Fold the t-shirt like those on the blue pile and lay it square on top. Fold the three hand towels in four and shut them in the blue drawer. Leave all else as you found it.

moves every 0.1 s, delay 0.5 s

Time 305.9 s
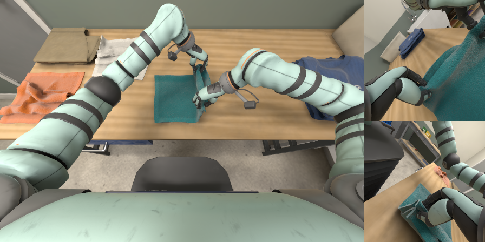C568 R516599306495600500400495499002t514535603i518549605m505550604e609568282 L512600348500600500400500499000t514464602i517452604m502453604e439575302 E500557

R480495498500500496500 L480496498499500495500
R480497498500500496500 L479498499499500495500
R479500498500500496500 L479500499500500495500
R480502498500500496500e475502511 L479502498500500495500
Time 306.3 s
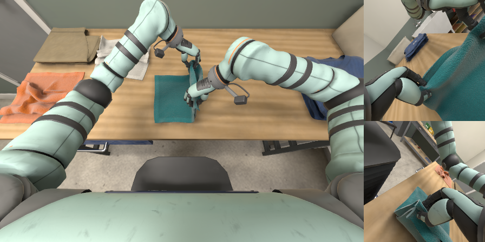C568 R508595305502600500400502499002t514535603i518549605m505550604e601563291 L505595348509600500400509499000t514464602i517451605m502453604e432576301 E500557

R481503499501500497500 L480504498500500495500
R481505498501500496500 L481505498500500495500
R483507498500500496500 L483507498500500494500i499525487
R484508499500500496500i498476487 L484508499500500494500
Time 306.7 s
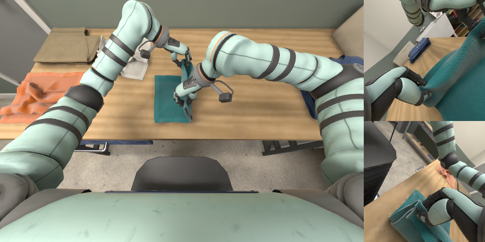C568 R500594305509600500400509499002t514535603i518549605m505549604e592560298 L496594348517599500401517499000t514464602i517451605m502453604e424579298 E500557

R485509498500500495500 L485510499500500494500
R486510498501500495500 L486510499500500494500t504468479m502510495
R487511498501500496500 L487511498500500495500
R488511498500500496500 L488511498500500495500
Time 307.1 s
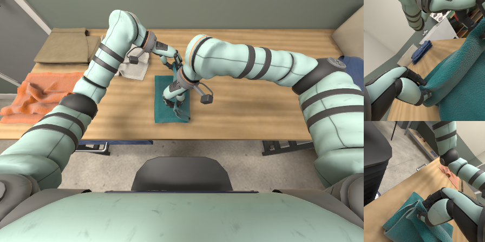C568 R491597305515599500401515499002t514535603i518549605m505549604e581560303 L488597347525597500403525499000t514464602i517451605m502453604e417584294 E500557

R489510498500500496500 L489511498500500495500i498526486
R491509498500500497500 L491510499500500496500
R493508499500500498500 L493508499500500496500
R495506499501500498500 L494506499
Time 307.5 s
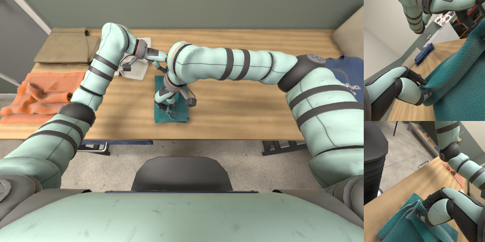C568 R485602305522597500403522499002t514535603i518549605m505549604e572560306 L482601347534594500406534499000t515463602i518451605m502455603e414589288 E500557

R496504499 L496504498500500498500m502510495
R498502498500500499500 L498501498
R500500498
Lt503468479
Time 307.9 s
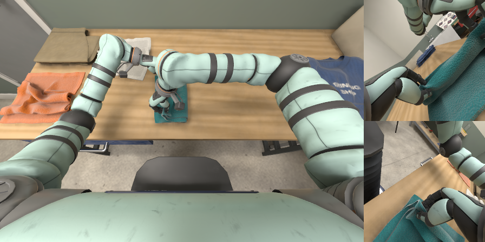C568 R481607304528596500404528499002t514535603i518549604m505549604e564561307 L477607347541591500409541499000t515463602i518451605m502455603e412593284 E500557

hold
hold
hold
R501498499 L502498499
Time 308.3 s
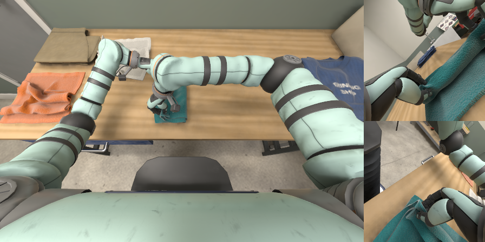C568 R479609304530595500405530499002t514534603i518549604m505549604e561562307 L476609347544590500410544499000t516463602i518451605m504455604e412595283 E500557

R502498499
L502499500
hold
hold
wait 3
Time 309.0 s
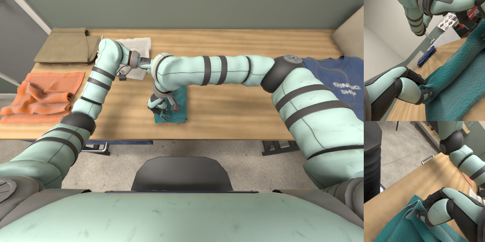C568 R479609304530595500405530499002t514534603i518549604m505549604e561562307 L476609347543590500410543499000t516463603i518451605m504454604e412595283 E500557

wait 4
R499501499500500501500 L499500498501500501500
R498502498500500502500 L497501498501500502500
R497503498500500502500 L496502499500500502500
R496504499501500502500 L495503499500501502500
R496503499501500503500 L496503499500501502500
R497502498t504532481i498478489m499489495 L497502499500500502500t503468479
R499501498500500501500t503527485i498481491m499491496 L498501499t501476486i498521490m500508496
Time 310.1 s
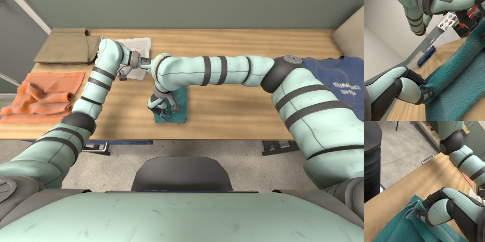C568 R479609304529596500404529499002t514534603i518549604m505549604e561562307 L476609347543590501410543499000t516463603i518451605m504454604e412595283 E500557

Rt502525487i498482492m500492497 L499499499500500501500t498493497i499509497m500501499
Rt502518492i499487495m501495498 Lt497509502i499499500m500494501
R501498499t499504498i498496499m500499500 L501498499t496511502i499497500m500493501
Rt498494501i496503501m499503501 Lt496512502m500493502
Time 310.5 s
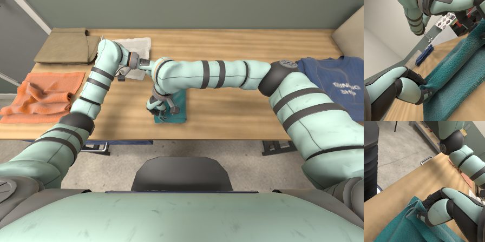C568 R477611304526597501403526499002t514535603i518549605m505549604e561565306 L474611347540591500409540500000t516463603i518451605m504454604e411594282 E500557

Rt498492501i498504501 Lt498508501i500497500m500494501
Rt499493501i499504501m500503501 Lt500502500i500499500m500497501
Rt499495500i499502500 Lm499500500
Rt500499500 Li500501500m500502500
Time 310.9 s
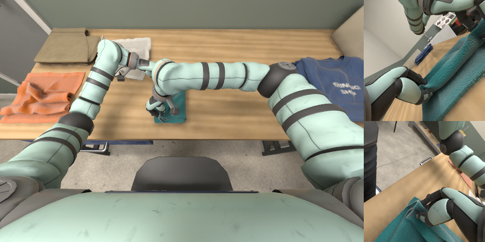C568 R477612304525597501403525499002t515534604i522548605m504549604e561566306 L473612347539592500408539500000t515464603i518450605m504453604e411594282 E500557

Rt500499500i500501500m500502500 Lt500502500i500498500m500499500
Rt500497500i500504500m500504500 L501498498t500504500i500496500m500497500
hold
L501498499
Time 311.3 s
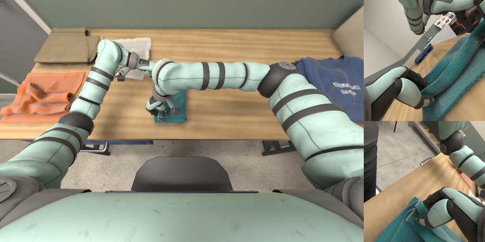C568 R477612304525597500403525499012t513527604i518552606m503552605e561566306 L473612347539592500408539500016t512475605i518447605m504446606e411594283 E500557

hold
hold
Rt500498500i500502499m500502499 Lt500502500i500498500m500498500
R501498499t500495500i500504499m500504499 Lt500504500i500496500m500496500
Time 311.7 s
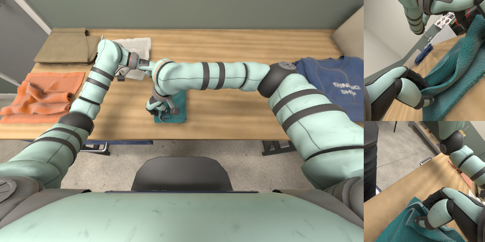C568 R477612304525597500403525499016t512525604i517554606m503554606e561566306 L473611347539592500408539500017t512476605i518446605m503446606e411594282 E500557

R502498499i500504500m500504500
hold
L501498499
hold
Rt501498500i500502500m500502500 Lt501502500i500498500m500498500
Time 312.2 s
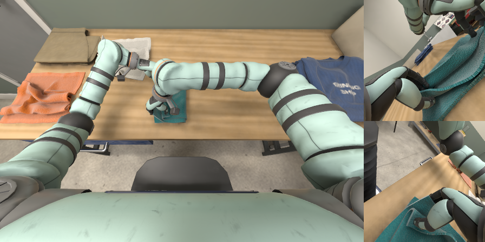C568 R477612304525597500403525499023t512522604i517557605m503557605e561566306 L473611347539592500408539500023t512479604i518443605m503443606e411594282 E500557

Rt501496500i500504500m500504500 Lt501505500i500496500m500495500
Li500496500
Rt500497500 Lt500503500
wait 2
Rt500498500i500502500m500502500 Lt500502500i500498500m500498500
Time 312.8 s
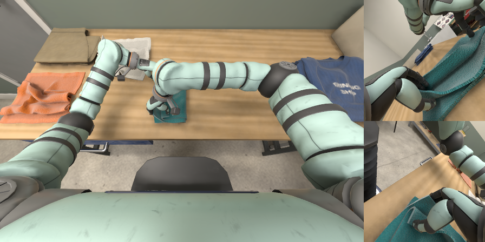C568 R477612304525597500403525499032t512517604i517562605m503562606e561566306 L473611347539592500408539500031t513482604i518439605m503439606e411594283 E500557

Rt500495500i500504500m500505500 L501498499t500505500i500495500m500496500
R501498499i500504500 Li500496500
Lt500503500
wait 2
Rt500498500i500502500m500502500 Lt500502500i500498500m500498500
Ri500503500 Li500497500m500497500
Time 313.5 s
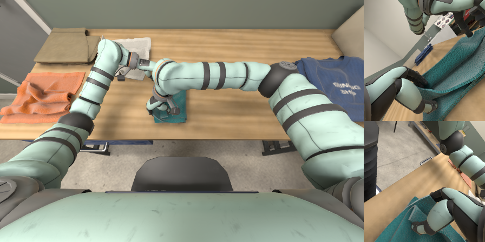C568 R477612304525597500403525499041t513513604i517566605m503566606e561566306 L473611347539592500408539500041t513487604i518434605m503433606e411594283 E500557

Rt500498500 L501498499t500502500
hold
Lt500501500
hold
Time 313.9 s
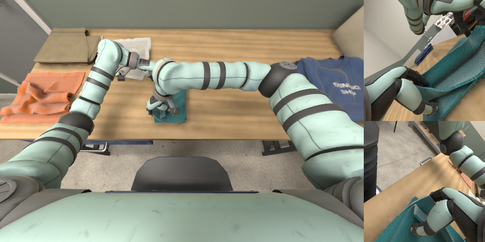C568 R477611304525597500403525499047t513509604i517569605m503569606e562566306 L473611347539592500408539500046t513490604i518431605m503431606e411594283 E500557

hold
hold
R496498499500501501500 L495498499500499501500
R491497499500502502500 L489498499500498501500
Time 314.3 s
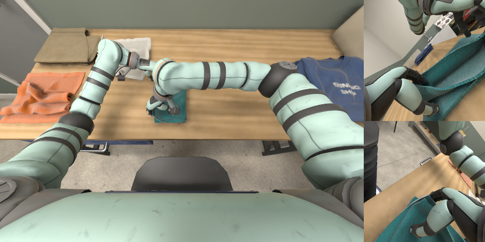C568 R477611304525597500403525499051t513507604i518572605m503571606e562566306 L473611347539592500408539500051t513493605i518429605m503428606e411594283 E500557

R487496499500503503500 L484498498500497501500
R484495499501504504500 L480497498500496502500
R483491499501504504500 L477494498500496503500e489499495
R483488498501504504500 L477492497500496503500
R486484497501505505500 L478489496499495502500
R489481496501505505500 L479486495499495502500
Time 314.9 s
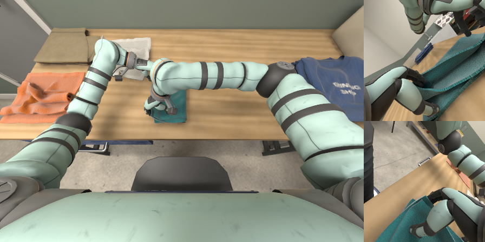C568 R474611304523597500403523501051t513507604i518572605m503571606e560566306 L470611347538592501408538498051t513493605i518429605m503428606e409594282 E500557

R493479496501504504500e497496501 L481484494500496503500
R497478497500504504500 L483482493500496503500
R502478498500505505500 L486480492499495503500
R505478499501505505500 L488479491499495502500
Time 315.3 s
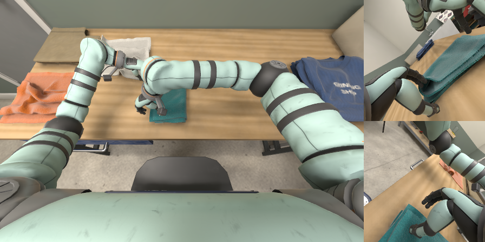C568 R466607303517598499402517508051t513507604i518572605m503571606e555565306 L460609346534594503407535492051t513493605i518428605m503428606e403593278 E500557

R508479498501504504500 L489477491500496502500
R510479499500504504500 L490477490500496502500
R511479500500504504500 L492477490499496502500
R512481500500504503500 L494478491499496503500
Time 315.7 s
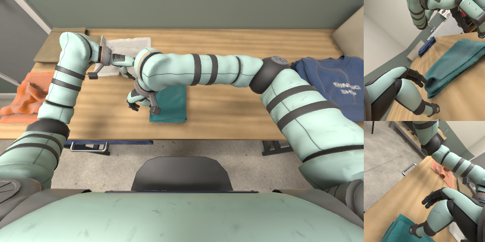C568 R463598302511599499402511515051t513507604i518572605m503571606e554563307 L451602344530595505406531484051t513493605i518428605m503428606e396590275 E500557

R510484500500503503500 L496482492500497502500
R508488499501502502500 L497486494500498501500
R505493499
R502497499500501500500 L500497498
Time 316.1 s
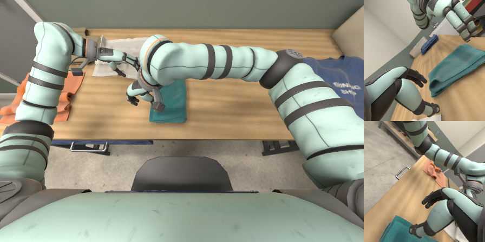C568 R466589303504600500403504522051t513507604i518572605m503571606e559559308 L446593340527596507406528478051t513493605i518428605m503428606e388585272 E500557

hold
L501498499
R501498499 L501497499
R501493499e502488499 L501492499e497488500
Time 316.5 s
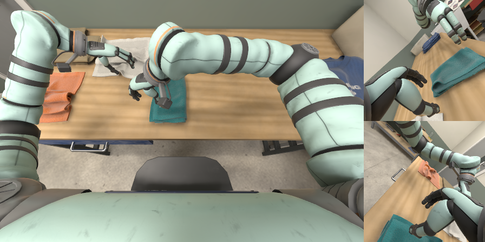C568 R470583303500600500403500526051t513507604i518572605m503571606e563556308 L443586337524597507407525474051t513493605i518428605m503428606e383580271 E500557

R501484498e504470497 L501483498e493472497
R500476497501500500500e504459494 L501476497501500500500e494463496
R501473497e503458493 L501472497e496461497
R501474498e504463493 L501474498e499465498
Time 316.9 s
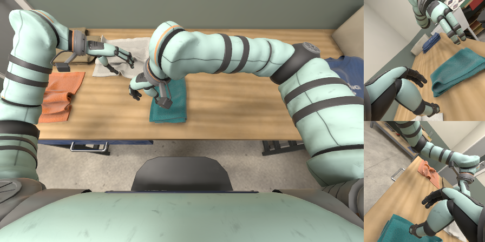C568 R470583303500600500404500527051t513507604i518572605m503571606e564555308 L443586337524597507407525474051t513493605i518428605m503428606e383580271 E500557

R501477500e503468493 L501478500e501470499
R501481501e502472493 L501481501e502474499
R501482500e502473493 L501482500e502476499
R501485500e502475493 L501485500e503478498
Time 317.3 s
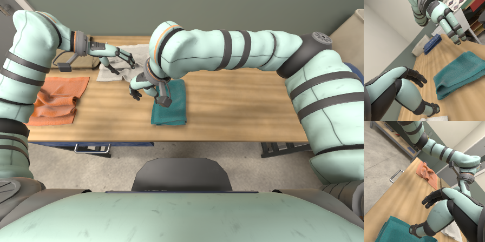C567 R470583306500600501404500527051t513507604i518572605m503571606e565550311 L443585340524597508407525474051t513493605i518428605m503428606e381576273 E500557

R501492500499500500500e501482495 Le503484499
Re501493498 L501498499499500500500
hold
hold
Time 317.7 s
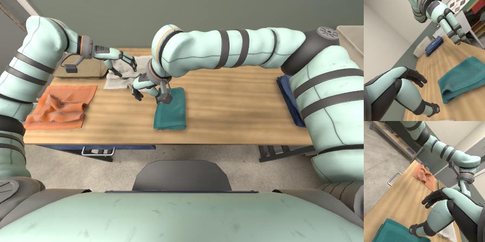C564 R470584311500600501404500527051t513507604i518572605m503571606e566545313 L443586346524597507407525474051t513493605i518428605m503428606e380572277 E500557

hold
hold
B500503500
B498511500
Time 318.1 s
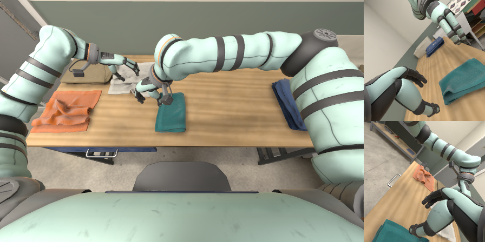C563 R470587315500600500404500527051t513507604i518572605m503571606e566543314 L443590349524597507407525474051t513493605i518428605m503428606e381571279 E500557

B495521500
B493531500
B491541500
B489549500
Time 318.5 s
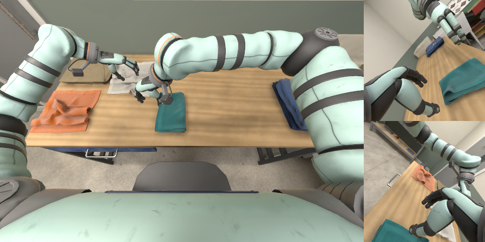C563 R470587314500600500404500527051t513507604i518572605m503571606e566543313 L443589349524597507407525474051t513493605i518428605m503428606e381571279 E500557

B488555501
B487560501
B486563500
B486563500
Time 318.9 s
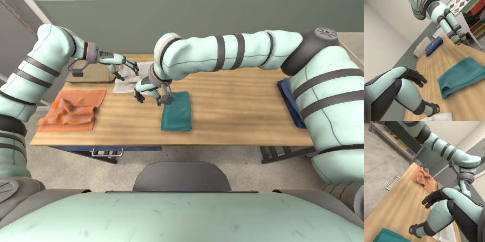C563 R469587314500600500404500527051t513507604i518572605m503571606e566542313 L443589348524597507407525474051t513493605i518428605m503428606e381571279 E500557

B486562501
B487560501
B488555500
B489549500
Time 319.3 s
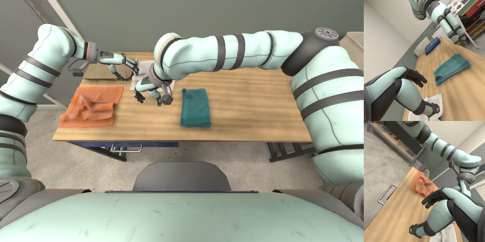C563 R470587314500600500404500527051t513507604i518572605m503571606e569542314 L443589349524597507407525474051t513493605i518428605m503428606e384571279 E500557

B491541500
B493532500
B495522500
B497512500
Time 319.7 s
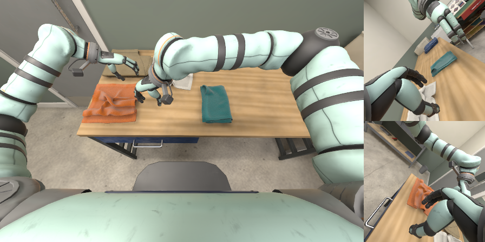C563 R470587314500600500404500527051t513507604i518572605m503571606e570543314 L444589349524597507407525474051t513493605i518428605m503428606e384571280 E500557

hold
hold
hold
hold
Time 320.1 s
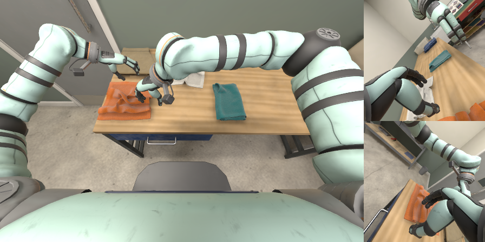C563 R471587314501600500404501527051t513507604i518572605m503571606e570543314 L444589349525597507407525474051t513493605i518428605m503428606e384571280 E500557

hold
hold
hold
hold
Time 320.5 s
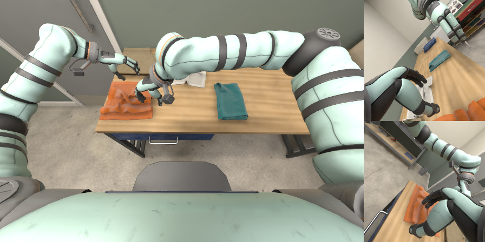C563 R470587314500600500404500527051t513507604i518572605m503571606e566543313 L444589349524597507407525474051t513493605i518428605m503428606e380571279 E500557

hold
hold
R505499502500502500500 L502500501500498500500
R510500505500504500500 L504501504500496500500
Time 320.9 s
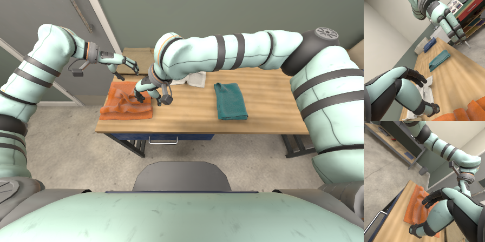C563 R470587314500600500404500527051t513507604i518572605m503571606e566542313 L443589349524597507407525474051t513493605i518428605m503428606e381571279 E500557

R515502508501506500500 L507502507500494501500
R519502510501507501500 L508503509499493501500
R523502513500509501500 L509505510499491501500
R526503516500510500500 L510506512499489501500
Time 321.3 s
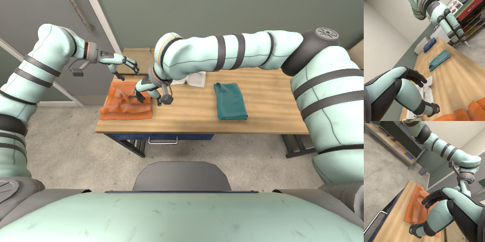C563 R470587314500600500404500527051t513507604i518572605m503571606e566542313 L443589349524597507407525473051t513493605i518428605m503428606e380571279 E500557

R527504517501511500500 L511506513499489501500
R528505518501512500500 L511507514499488501500
R528506519501512500500 L511508514499488501500
R528505519501512500500 L512508514500488501500
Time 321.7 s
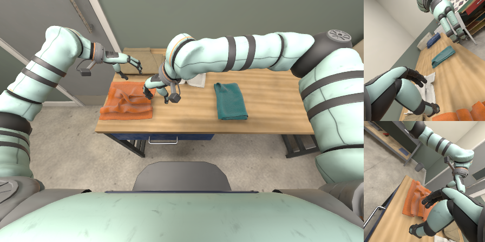C563 R477588319499600500407499536051t513507604i518572605m503571606e572543312 L446591353523597508410524464051t513493605i518428605m503428606e382572280 E500557

R527506519501513500500 L512507514500488502500
R526506520501513501500 L512508514499488502500
R524507520501512501500 L511508514499488501500
R523508520501512500500 L511509513499488501500
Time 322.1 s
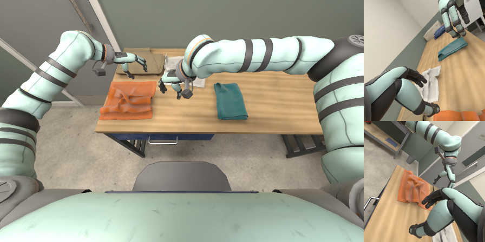C563 R489591327499600501415499552051t513507604i518572605m503571606e582544309 L450595359520598509417522448051t513493605i518428605m503428606e385573283 E500557

R522509521501512500500 L510510513499488501500
R520510522501512500500 L510509513499487501500
R518511522501512500500 L511510512499487501500
R517511522501512500500 L511511512500488502500
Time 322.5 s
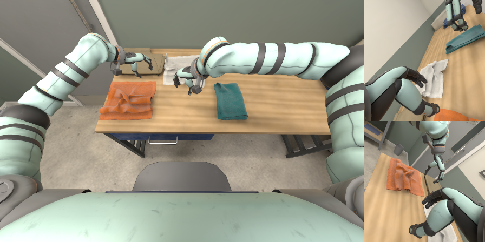C563 R500594337498600502426497567051t513507604i517572605m503571606e590545306 L455600366516598511428519433051t513493605i518428605m503428606e389574287 E500557

R515513523501513500500 L510511512500488502500
R513514523502513501500i500499500 L510511512499488501500t500499500m500501500
R512515524502512501500 L510511511499488501500i500501500
R511516524501512500500 L510512511499488501500
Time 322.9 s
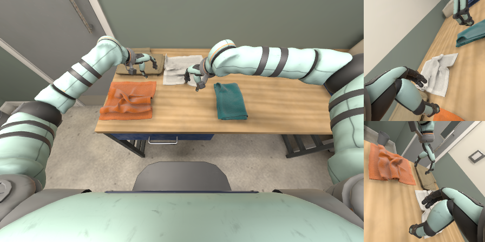C563 R509599347499600503440496580051t513507604i517572605m503571606e594548303 L459605373512599511442516420051t513493605i518428605m503428606e395576291 E500557

R510516525501512500500 L510512511499488501500
R508517525501512500500 L509512511499488501500
R507517525501512500500 L509513511499488502500
R506517525502512500500 L510513510499488502500
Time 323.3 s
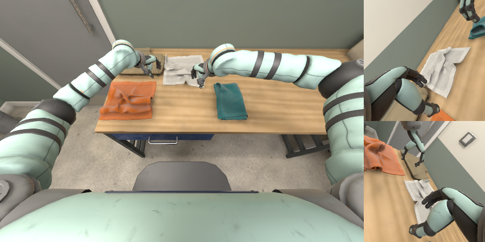C563 R516606358498600505457495590051t513507604i517571605m503571606e594552303 L464611379509599511457514411051t513492605i518428605m503429606e403578295 E500557

R506517524502512501500 L509512510500489501500
R505517523501511501500 L508511509500489501500
R503514520501509500500 L507510507499490501500
R502511517501508500500 L506508506499492501500
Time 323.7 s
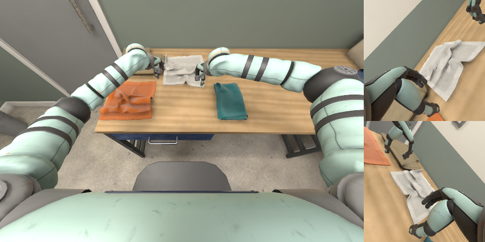C563 R520614369499600506474494596051t513507604i517571605m503571606e590558304 L467617384505599510474511404050t513492605i518429605m503429606e412580299 E500557

R502508513501506500500 L505505505500494501500
R501506509501505500500 L503503503500496501500
R501502504 L502501500500498500500
R500499500
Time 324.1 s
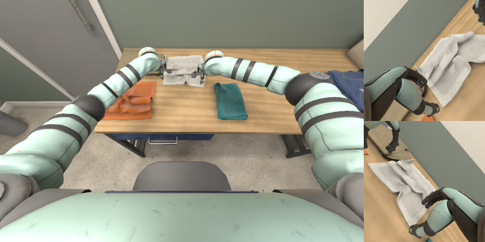C563 R522622380499600507491493599051t513507604i517571605m503571606e582563306 L471623389501600509491509401050t513492605i518429605m503429606e422581301 E500557

R500498499
L500498499
Rt500501500 L500498499
hold
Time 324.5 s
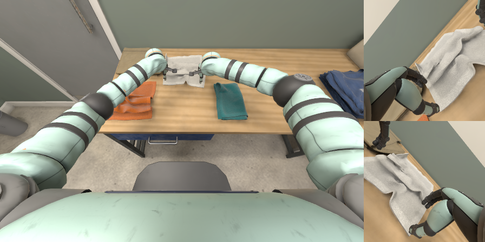C563 R523626386500600507500493600051t513507604i517571605m503571606e575566307 L473626391500600508499508400050t513492605i518429605m503429606e430581303 E500557

hold
R499498498 L499498498
hold
R499498498
L499498499
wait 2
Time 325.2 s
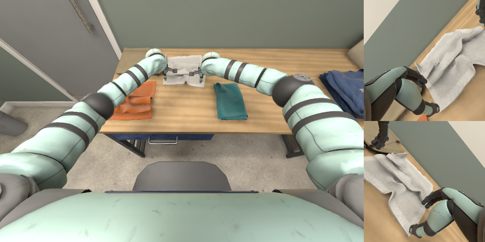C563 R523626386500600508500492600051t513508604i517571605m503571606e575567307 L473626391500600508499508400050t513492605i518429605m503429606e430581303 E500557

R500504500500502500500 L501504499
R501510501500504500500 L501510499
R501514501501505500500 L501514500
R502516502501506500500 L502515500501499500500
R501517502500506500500e484506501 L502516500
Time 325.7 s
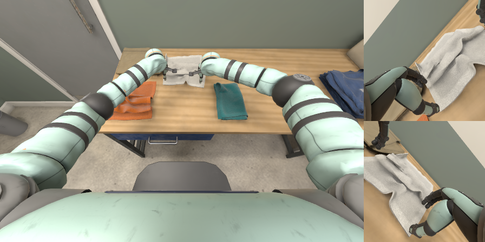C563 R523626386500600508500492600050t513508604i517571605m503571606e575567307 L473626391500600508499508400050t513492605i518429605m503429606e430581303 E500557

R501516501500506500500 L502516500
R502513501500505500500 L501514500
R501511500500504500500 L501510500
R501505500 L500505499
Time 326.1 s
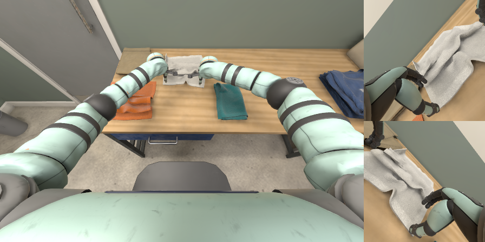C563 R524632387500600508506492599050t513508604i517571605m503571606e572569307 L474632392500600508500508400050t513492605i518429605m503429606e432582303 E500557

L500500498
hold
R500498498
R500499498
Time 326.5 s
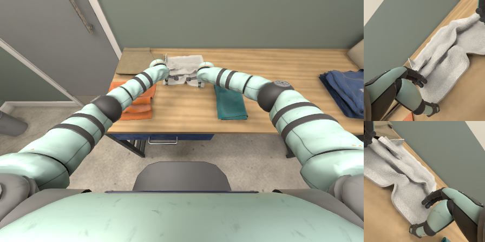C563 R524639388501600508515492599050t513508604i517571605m503571606e567572307 L474639393500600508500508400050t513492605i518429605m503429606e436583302 E500557

R500500498 L500500498
R500501499 L500501498
R500502499 L500501498
R500502498 L500501499
hold
